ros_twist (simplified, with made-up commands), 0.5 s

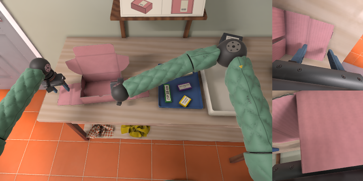R 810 79 35, 73 -18 -67, 24 97 0, 2. L 869 419 43, -2 -7 -100, 24 97 -7, 62. Base. Camera 245 155 856, 50 -14 -86, -33 -94 -3

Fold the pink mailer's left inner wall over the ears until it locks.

right_twist: {linear: {x: 0.000, y: 0.000, z: -0.001}, angular: {x: 0.01, y: 0.01, z: 0.00}}
right_gripper: {position: 0.004}
left_twist: {linear: {x: -0.001, y: 0.008, z: -0.015}, angular: {x: -0.01, y: 0.00, z: 0.00}}
left_gripper: {position: 0.062}
cmd_vel: {linear: {x: 0.000, y: 0.000}, angular: {z: 0.000}}
